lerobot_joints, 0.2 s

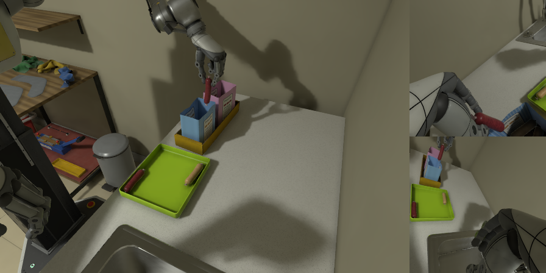R joints 35 61 -27 127 69 -73 14, 579 -239 271, 0 0 -100, 70 71 0, 31, tips 15 27 134, 25 74 136, 6 74 135, -11 75 132. L joints 47 83 -61 118 54 -47 53, 626 374 228, -1 -5 -100, -99 15 0, 9, tips 15 -32 134, 17 -67 135, 7 -47 77, -11 -44 68. Torso joints 916. Base. Camera 929 -298 607, -33 69 -64, 91 42 -1
{"right_j1.pos": 35.2, "right_j2.pos": 61.2, "right_j3.pos": -27.5, "right_j4.pos": 126.9, "right_j5.pos": 68.6, "right_j6.pos": -73.0, "right_j7.pos": 14.0, "right_grip.pos": 30, "right_thumb_x.pos": 14.7, "right_thumb_y.pos": 27.2, "right_thumb_z.pos": 134.1, "right_index_x.pos": 24.6, "right_index_y.pos": 74.4, "right_index_z.pos": 135.7, "right_middle_x.pos": 6.4, "right_middle_y.pos": 74.1, "right_middle_z.pos": 135.0, "right_ring_x.pos": -11.4, "right_ring_y.pos": 74.8, "right_ring_z.pos": 131.5, "left_j1.pos": 47.1, "left_j2.pos": 82.8, "left_j3.pos": -61.3, "left_j4.pos": 118.2, "left_j5.pos": 53.9, "left_j6.pos": -46.5, "left_j7.pos": 53.4, "left_grip.pos": 8, "left_thumb_x.pos": 15.5, "left_thumb_y.pos": -31.9, "left_thumb_z.pos": 134.3, "left_index_x.pos": 17.1, "left_index_y.pos": -66.7, "left_index_z.pos": 135.4, "left_middle_x.pos": 7.3, "left_middle_y.pos": -46.7, "left_middle_z.pos": 77.2, "left_ring_x.pos": -11.1, "left_ring_y.pos": -43.8, "left_ring_z.pos": 68.2, "t1.pos": 916.1, "forward.pos": 0.0, "left.pos": 0.0, "turn_left.pos": 0.0}

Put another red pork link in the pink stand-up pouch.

{"right_j1.pos": 35.2, "right_j2.pos": 61.2, "right_j3.pos": -27.5, "right_j4.pos": 126.9, "right_j5.pos": 68.5, "right_j6.pos": -73.1, "right_j7.pos": 14.0, "right_grip.pos": 30, "right_thumb_x.pos": 14.5, "right_thumb_y.pos": 27.6, "right_thumb_z.pos": 134.1, "right_index_x.pos": 24.6, "right_index_y.pos": 74.4, "right_index_z.pos": 135.6, "right_middle_x.pos": 6.4, "right_middle_y.pos": 73.7, "right_middle_z.pos": 135.0, "right_ring_x.pos": -11.4, "right_ring_y.pos": 74.3, "right_ring_z.pos": 131.5, "left_j1.pos": 45.4, "left_j2.pos": 87.7, "left_j3.pos": -61.3, "left_j4.pos": 114.7, "left_j5.pos": 60.3, "left_j6.pos": -40.5, "left_j7.pos": 44.9, "left_grip.pos": 5, "left_thumb_x.pos": 15.4, "left_thumb_y.pos": -34.5, "left_thumb_z.pos": 133.8, "left_index_x.pos": 16.5, "left_index_y.pos": -65.0, "left_index_z.pos": 134.9, "left_middle_x.pos": 7.2, "left_middle_y.pos": -46.6, "left_middle_z.pos": 77.7, "left_ring_x.pos": -11.1, "left_ring_y.pos": -43.8, "left_ring_z.pos": 69.0, "t1.pos": 916.1, "forward.pos": 0.0, "left.pos": 0.1, "turn_left.pos": 0.0}
